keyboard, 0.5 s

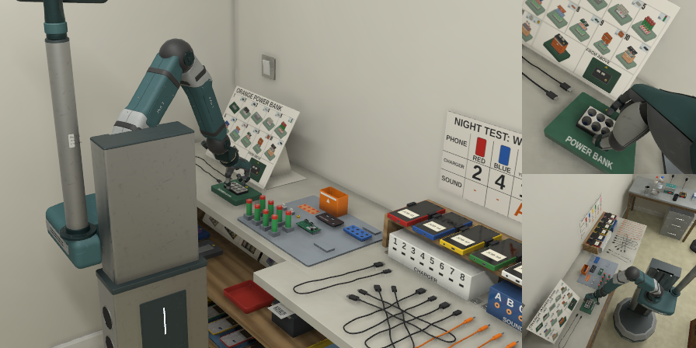R -80 919 2148, -16 96 22, 82 1 57, 29, tips 15 16 125, 15 77 125, 6 43 74. Base. Camera 960, 0 38 93, 100 0 0

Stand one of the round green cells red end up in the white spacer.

> d34 r32 s62 k4 l4 x14 thumb 0 5 0 index 0 -5 0 middle 0 0 1
